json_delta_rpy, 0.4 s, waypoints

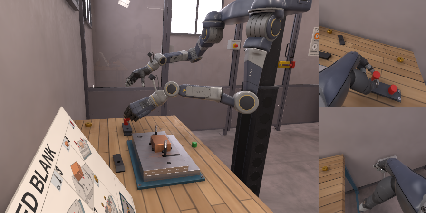R 520 -331 987, 35 51 -79, 82 -57 -1, 96, tips 15 -12 123, 21 106 124, 4 106 125, -13 107 122, -28 104 102. L 597 43 906, 37 -61 -70, -85 -53 0, 7, tips 15 -31 124, 15 -61 125, 6 -44 64, -10 -41 57, -22 -41 51. Base. Camera 692 967 1212, -24 -93 -27, -97 24 3

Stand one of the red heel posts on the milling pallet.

{"right": {"position": {"x": -0.5, "y": 0.0, "z": 0.3}, "rotation": {"roll": -0.6, "pitch": -0.1, "yaw": 0.0}, "thumb": {"thumb_x": 0.0, "thumb_y": 0.1, "thumb_z": 0.0}}, "left": {"position": {"x": -8.8, "y": 36.4, "z": 88.6}, "rotation": {"roll": 0.1, "pitch": 0.1, "yaw": 5.4}, "grip": 0.00, "thumb": {"thumb_x": 2.1, "thumb_y": -20.3, "thumb_z": -7.0}, "index": {"index_x": 3.1, "index_y": 18.5, "index_z": -7.3}, "middle": {"middle_x": 0.0, "middle_y": -0.4, "middle_z": -0.4}, "ring": {"ring_x": -0.5, "ring_y": -0.8, "ring_z": -0.8}, "little": {"little_x": 0.4, "little_y": 0.2, "little_z": -0.1}}, "base": {"forward": 0.8, "left": -0.1, "turn_left": 0.0}}
